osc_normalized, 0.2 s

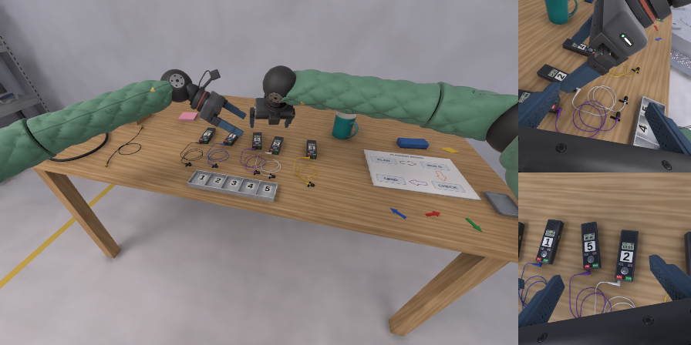R 843 28 127, 57 12 -82, 16 -99 -4, 110. L 776 118 159, 5 -84 -54, -100 -6 0, 110. Camera 149 9 481, 77 6 -64, 8 -100 0

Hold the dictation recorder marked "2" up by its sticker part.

[0.016, 0.008, -0.111, -0.032, -0.065, -0.152, -1.00, -0.001, -0.003, 0.000, 0.000, 0.000, 0.000, -1.00]
